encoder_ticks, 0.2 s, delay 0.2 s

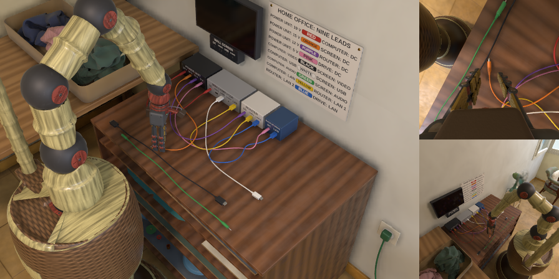R joints -12 1 52 103 8 25 -120, 424 103 746, -4 5 -100, 82 57 -1, 44. Torso joints 131. Base. Camera -301 -990 2063, 46 53 -71, 73 -68 -2
1909,2063,2636,3225,2137,2337,685,44,131,0,0,2048

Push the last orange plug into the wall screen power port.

1900,2086,2651,3213,2137,2307,692,21,131,0,0,2048
